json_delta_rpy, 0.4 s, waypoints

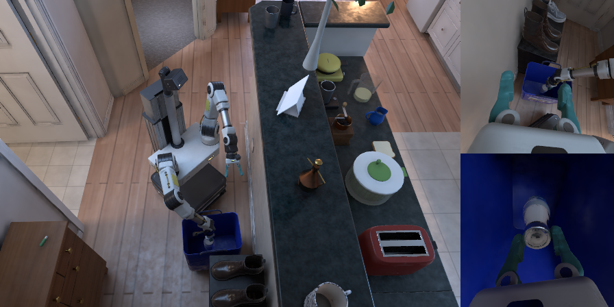R 447 -224 337, -1 0 -100, -96 27 1, 41. L 418 16 794, 64 -51 -57, -62 -78 0, 72. Camera 975 -666 2340, -36 42 -83, 73 69 3

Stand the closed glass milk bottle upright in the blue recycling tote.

{"right": {"position": {"x": 0.6, "y": -0.7, "z": -87.8}, "rotation": {"roll": -0.1, "pitch": -0.4, "yaw": 0.0}, "grip": 0.45}, "left": {"position": {"x": -0.3, "y": -0.2, "z": -0.2}}}
